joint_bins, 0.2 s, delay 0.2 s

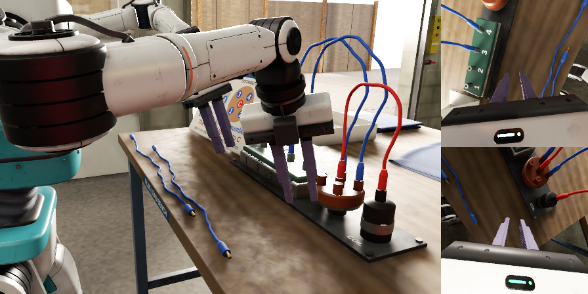R joints 79 73 -74 109 -95 76 -26, 494 -339 126, 32 15 -94, 84 -50 20, 28. L joints 107 19 -108 105 -95 66 29, 473 7 112, 30 -12 -95, -83 -52 -20, 28. Torso joints 377. Base. Camera 190 -866 380, 28 92 -28, 96 -30 0

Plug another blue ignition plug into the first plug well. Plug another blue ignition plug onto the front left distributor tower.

131 115 122 135 119 151 133 56 131 144 122 139 134 141 107 56 128 128 128 128
